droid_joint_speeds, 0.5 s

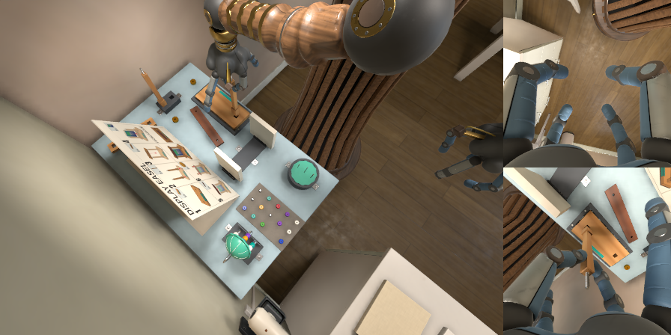R joints -25 69 144 124 -37 -65 -11, 283 -409 1036, -1 0 -100, -37 -93 1, 9, tips 0 -13 178, 121 0 175, 0 15 178, -121 0 175. L joints 93 61 -136 130 37 -80 99, 347 308 1084, 0 0 -100, -71 -71 0, 90, tips 0 55 179, 55 0 179, 0 -55 179, -54 0 179. Torso joints 739. Base. Camera 745 -161 1740, -28 -11 -95, -34 94 -1

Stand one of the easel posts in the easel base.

[0.00, -0.02, 0.02, -0.08, -0.01, 0.07, 0.04, 1.00, 0.000, 0.000, 0.000, 0.000, 0.000, 0.000, 0.000, 0.000, 0.000, 0.000, 0.000, 0.000, 0.00, 0.00, 0.00, 0.00, 0.00, 0.00, 0.00, 0.54, 0.000, 0.000, 0.000, 0.000, 0.000, 0.000, 0.000, 0.000, 0.000, 0.000, 0.000, 0.000, 0.000, 0.000, 0.000, 0.000]
